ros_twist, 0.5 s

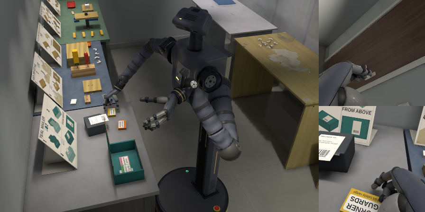R 375 -495 34, 16 49 -86, 95 -31 0, 44, tips 15 6 125, 15 87 126, 6 43 74, -10 40 66, -22 39 59. L 502 347 616, 93 -35 -9, -32 -92 22, 96, tips 15 12 123, 21 -106 124, 4 -106 125, -13 -107 122, -28 -104 102. Base. Camera 889 1215 1327, -37 -72 -59, -89 47 -1

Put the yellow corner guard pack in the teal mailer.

right_twist: {linear: {x: 0.005, y: 0.012, z: -0.036}, angular: {x: -0.02, y: 0.01, z: 0.00}}
right_gripper: {position: 0.044}
right_thumb: {thumb_x: 0.000, thumb_y: 0.003, thumb_z: 0.000}
right_index: {index_x: 0.000, index_y: -0.002, index_z: 0.000}
right_middle: {middle_x: 0.000, middle_y: 0.000, middle_z: 0.000}
right_ring: {ring_x: 0.000, ring_y: 0.000, ring_z: 0.000}
right_little: {little_x: 0.000, little_y: 0.000, little_z: 0.000}
left_twist: {linear: {x: 0.000, y: 0.000, z: 0.000}, angular: {x: 0.00, y: 0.00, z: 0.00}}
left_gripper: {position: 0.096}
left_thumb: {thumb_x: 0.000, thumb_y: 0.000, thumb_z: 0.000}
left_index: {index_x: 0.000, index_y: 0.000, index_z: 0.000}
left_middle: {middle_x: 0.000, middle_y: 0.000, middle_z: 0.000}
left_ring: {ring_x: 0.000, ring_y: 0.000, ring_z: 0.000}
left_little: {little_x: 0.000, little_y: 0.000, little_z: 0.000}
cmd_vel: {linear: {x: 0.000, y: 0.000}, angular: {z: 0.000}}
